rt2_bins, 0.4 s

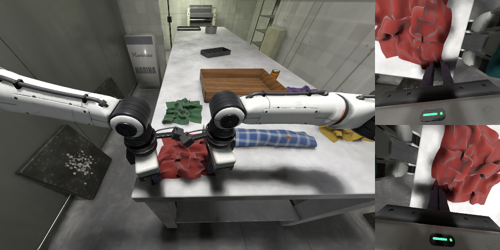R 351 -78 13, 0 0 -100, 99 15 0, 2. L 331 104 13, 0 0 -100, -95 -31 0, 20. Base. Head 0 45. Camera 150 0 429, 71 0 -70, 0 -100 0

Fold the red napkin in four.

0 128 128 128 128 128 128 255 129 128 128 128 128 129 241 128 128 128 128 128
